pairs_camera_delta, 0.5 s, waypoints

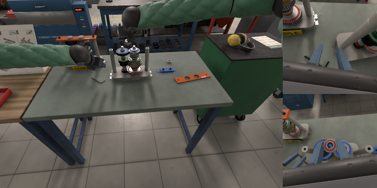R -76 -299 752, -19 1 98, 96 -20 19, 34. L -245 -173 818, 17 0 98, 97 18 -17, 37. Base. Head -6 45. Camera 576, 0 -69 -72

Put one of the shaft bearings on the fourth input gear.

R: position x=-34 y=+6 z=-1 rotation rx=+0.5 ry=+0.0 rz=+0.6 grip=-34 | L: position x=+1 y=+0 z=-1 rotation rx=+0.0 ry=+0.0 rz=+0.1
